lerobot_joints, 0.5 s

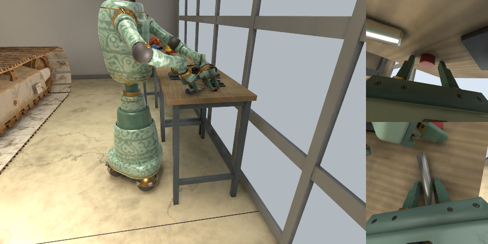R joints 52 58 -79 116 -155 54 18, 450 -202 868, 45 31 -83, 58 -81 1, 35. L joints 62 -12 -78 44 53 -48 -147, 582 -162 868, 47 -44 -76, 68 74 0, 54. Torso joints 373. Base. Camera 405 -1518 1281, -2 90 -44, 100 3 2
{"right_j1.pos": 51.7, "right_j2.pos": 58.2, "right_j3.pos": -79.3, "right_j4.pos": 115.8, "right_j5.pos": -155.3, "right_j6.pos": 54.5, "right_j7.pos": 18.4, "right_grip.pos": 32, "left_j1.pos": 62.4, "left_j2.pos": -12.1, "left_j3.pos": -77.7, "left_j4.pos": 44.5, "left_j5.pos": 53.1, "left_j6.pos": -48.1, "left_j7.pos": -146.8, "left_grip.pos": 49, "t1.pos": 373.1, "forward.pos": 0.0, "left.pos": 0.0, "turn_left.pos": 0.0}

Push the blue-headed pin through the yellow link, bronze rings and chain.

{"right_j1.pos": 51.8, "right_j2.pos": 58.4, "right_j3.pos": -79.4, "right_j4.pos": 115.9, "right_j5.pos": -154.9, "right_j6.pos": 54.1, "right_j7.pos": 17.9, "right_grip.pos": 0, "left_j1.pos": 62.2, "left_j2.pos": -11.8, "left_j3.pos": -77.6, "left_j4.pos": 44.9, "left_j5.pos": 52.8, "left_j6.pos": -48.0, "left_j7.pos": -146.0, "left_grip.pos": 13, "t1.pos": 373.2, "forward.pos": 0.0, "left.pos": 0.0, "turn_left.pos": 0.0}
